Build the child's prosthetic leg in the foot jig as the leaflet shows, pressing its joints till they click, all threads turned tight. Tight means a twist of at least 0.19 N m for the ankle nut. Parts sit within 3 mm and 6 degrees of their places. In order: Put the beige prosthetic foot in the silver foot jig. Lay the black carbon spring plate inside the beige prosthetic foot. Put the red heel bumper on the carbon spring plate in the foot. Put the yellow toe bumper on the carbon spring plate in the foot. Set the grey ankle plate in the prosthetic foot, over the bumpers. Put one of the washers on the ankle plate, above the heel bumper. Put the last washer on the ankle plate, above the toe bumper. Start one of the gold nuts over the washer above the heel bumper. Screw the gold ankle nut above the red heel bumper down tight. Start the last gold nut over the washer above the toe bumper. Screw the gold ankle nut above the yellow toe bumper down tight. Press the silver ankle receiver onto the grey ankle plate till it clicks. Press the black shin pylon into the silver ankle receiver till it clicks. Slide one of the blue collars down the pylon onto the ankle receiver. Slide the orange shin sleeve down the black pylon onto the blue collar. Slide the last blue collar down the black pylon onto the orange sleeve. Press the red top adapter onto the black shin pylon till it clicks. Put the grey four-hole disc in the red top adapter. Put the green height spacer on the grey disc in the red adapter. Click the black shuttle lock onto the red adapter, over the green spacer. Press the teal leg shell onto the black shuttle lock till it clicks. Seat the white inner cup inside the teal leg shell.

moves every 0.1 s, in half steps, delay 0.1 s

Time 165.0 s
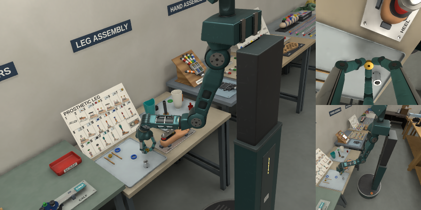C530 R451770584500600500557500418019t500484652i516509652m484509652e525705554

R500484500e500484500
R500468500e500466500
R500456500e500456500
R500448500e500456500
R500450500e500458500
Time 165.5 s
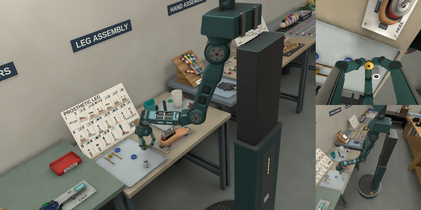C530 R451760584500600500557500418019t500484652i516509652m484509652e525697554

R500456500e500460500
R502462499e500460500
R502462499e500460500
R500462500e500460500
R500472500e497460500
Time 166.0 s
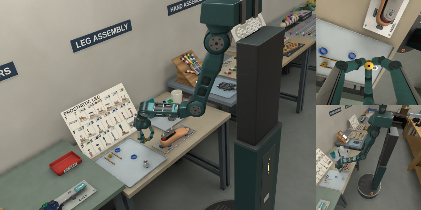C530 R451749583500600500557500418019t500484652i516509652m484509652e525686554

R500488500e497476500
hold
hold
hold
hold
R516500511
